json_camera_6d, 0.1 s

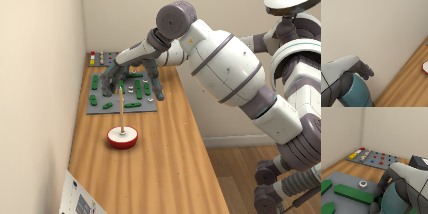R -217 -170 2123, -40 76 51, -8 -58 81, 9, tips 24 35 133, 27 76 135, 9 54 86. L -71 -42 1059, -1 87 49, 97 13 -21, 119, tips 21 14 152, 30 -130 154, 6 -130 154. Base. Camera 904, 1 -87 -49
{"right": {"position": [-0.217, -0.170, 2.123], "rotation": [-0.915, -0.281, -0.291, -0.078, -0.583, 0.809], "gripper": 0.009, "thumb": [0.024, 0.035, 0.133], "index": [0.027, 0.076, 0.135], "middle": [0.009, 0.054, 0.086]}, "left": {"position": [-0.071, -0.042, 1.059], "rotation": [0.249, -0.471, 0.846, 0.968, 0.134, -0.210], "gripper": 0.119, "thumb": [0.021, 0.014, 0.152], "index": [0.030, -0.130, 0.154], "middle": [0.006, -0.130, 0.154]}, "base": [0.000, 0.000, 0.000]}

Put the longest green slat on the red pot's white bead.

{"right": {"position": [-0.218, -0.169, 2.125], "rotation": [-0.915, -0.280, -0.290, -0.078, -0.583, 0.809], "gripper": 0.000, "thumb": [0.024, 0.040, 0.131], "index": [0.028, 0.069, 0.133], "middle": [0.009, 0.054, 0.082]}, "left": {"position": [-0.072, -0.042, 1.060], "rotation": [0.249, -0.471, 0.846, 0.968, 0.134, -0.210], "gripper": 0.119, "thumb": [0.021, 0.014, 0.152], "index": [0.030, -0.130, 0.154], "middle": [0.006, -0.130, 0.154]}, "base": [0.000, 0.000, 0.000]}
